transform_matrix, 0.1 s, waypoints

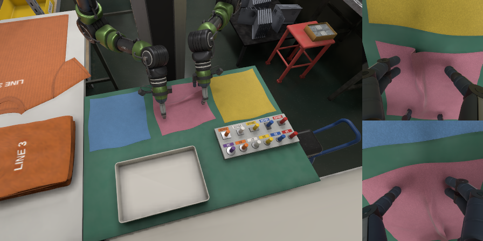R 324 -79 21, -2 0 -100, -100 7 2, 81, tips 0 -49 146, 12 49 146, -12 49 146. L 300 100 35, -2 0 -100, 100 1 -2, 82, tips 0 50 145, 12 -49 147, -12 -49 147. Base. Camera 758 -100 707, -45 11 -89, 23 97 0
right matrix: -0.066 -0.998 -0.023 0.324 -0.998 0.065 0.002 -0.079 0.000 0.023 -1.000 0.021; gripper: 0.081; thumb: 0.000 -0.049 0.146; index: 0.012 0.049 0.146; middle: -0.012 0.049 0.146
left matrix: -0.007 1.000 -0.019 0.300 1.000 0.007 0.001 0.100 0.001 -0.019 -1.000 0.035; gripper: 0.082; thumb: 0.000 0.050 0.145; index: 0.012 -0.049 0.147; middle: -0.012 -0.049 0.147
base: 0.000 0.000 0.000

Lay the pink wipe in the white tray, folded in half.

right matrix: -0.066 -0.998 -0.023 0.324 -0.998 0.066 0.002 -0.079 0.000 0.023 -1.000 0.021; thumb: 0.000 -0.049 0.145
left matrix: -0.007 1.000 -0.021 0.293 1.000 0.007 0.002 0.102 0.002 -0.021 -1.000 0.024; thumb: 0.000 0.051 0.146; index: 0.012 -0.049 0.146; middle: -0.012 -0.050 0.147
